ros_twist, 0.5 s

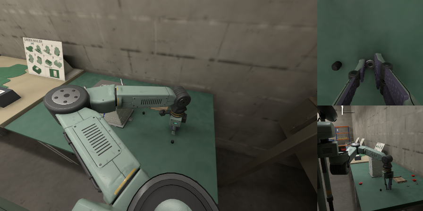R 596 38 18, 0 0 -100, 100 3 0, 17. Base. Camera 233 23 571, 67 20 -71, 28 -96 0

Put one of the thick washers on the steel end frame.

twist: {linear: {x: -0.007, y: 0.037, z: 0.095}, angular: {x: 0.00, y: 0.00, z: 0.00}}
gripper: {position: 0.000}
cmd_vel: {linear: {x: 0.000, y: 0.000}, angular: {z: 0.000}}
